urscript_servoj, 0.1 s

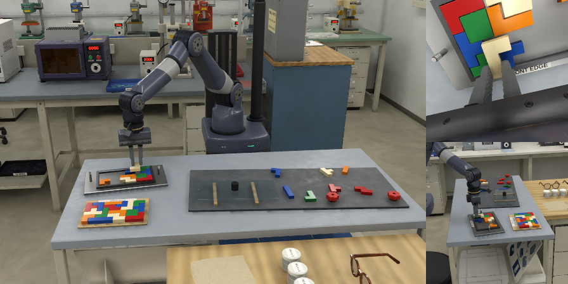R joints 43 51 61 0 68 -51, 471 -386 52, 0 1 -100, 13 -99 -1, 16. Torso joints 424. Base. Camera 1923 -259 716, -92 9 -38, 10 99 0
servoj([0.7573, 0.8899, 1.0712, 0.0066, 1.1826, -0.8868])
rq_move(217)
set_torso([0.424])
set_base([0.000, 0.000, 0.0000])

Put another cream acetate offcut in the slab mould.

servoj([0.7583, 0.8935, 1.0735, 0.0067, 1.1767, -0.8878])
rq_move(228)
